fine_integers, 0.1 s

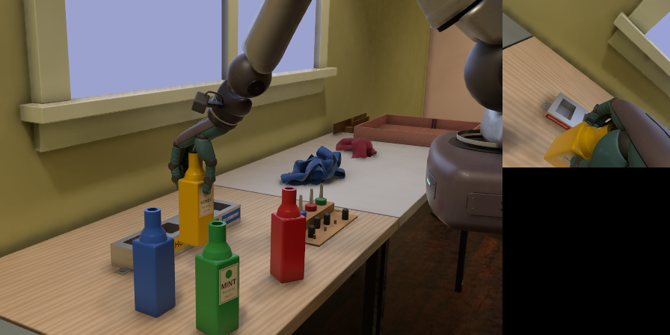R 567 -91 174, -1 0 -100, 95 -30 -1, 43, tips 16 18 124, 20 76 125, 4 76 125, -13 75 122, -27 73 109. Base. Camera 190 869 458, 26 -94 -24, -96 -27 1
56745,-9102,17362,-25261,-18573,144,4274,1558,1831,12416,2038,7613,12487,361,7596,12474,-1263,7524,12177,-2742,7271,10888,0,0,0

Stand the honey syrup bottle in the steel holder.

61618,-13778,17891,-25074,-18946,99,2802,1517,4538,11715,2013,6090,12192,400,6783,12266,-1199,7027,12084,-2735,7256,10887,6,6,0
